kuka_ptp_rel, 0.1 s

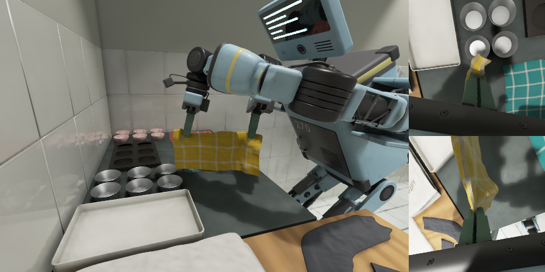R joints 133 -1 -81 94 84 -83 113, 450 149 186, 26 28 -92, -23 -91 -34, 2. L joints 132 18 -84 73 -97 96 -142, 642 107 185, 23 5 -97, -25 -96 -11, 2. Torso joints 315. Base. Camera 704 669 357, -19 -93 -30, -98 20 3

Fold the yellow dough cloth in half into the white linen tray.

R: PTP_REL {A1 0.24, A2 -1.02, A3 -0.12, A4 -1.92, A5 -0.34, A6 -0.06, A7 -0.16}
R: GRIP(1.0)
L: PTP_REL {A1 -0.04, A2 0.00, A3 0.10, A4 -0.71, A5 -0.28, A6 -0.81, A7 -1.50}
L: GRIP(0.0)
SET_torso({t1 -0.8})
